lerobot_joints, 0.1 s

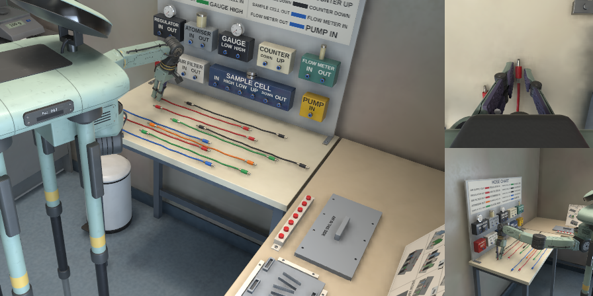R joints -66 100 93 72 -85 -96 -110, 744 381 24, -7 28 -96, 96 27 0, 20. Torso joints 617. Base. Camera -428 -1108 984, 62 57 -54, 71 -70 8
{"j1.pos": -66.3, "j2.pos": 100.2, "j3.pos": 92.7, "j4.pos": 71.6, "j5.pos": -84.7, "j6.pos": -96.3, "j7.pos": -109.8, "grip.pos": 17, "t1.pos": 617.4, "forward.pos": 0.0, "left.pos": 0.0, "turn_left.pos": 0.0}

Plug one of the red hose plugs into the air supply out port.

{"j1.pos": -66.3, "j2.pos": 100.2, "j3.pos": 92.8, "j4.pos": 71.7, "j5.pos": -84.7, "j6.pos": -96.2, "j7.pos": -109.9, "grip.pos": 0, "t1.pos": 617.2, "forward.pos": 0.0, "left.pos": 0.0, "turn_left.pos": 0.0}
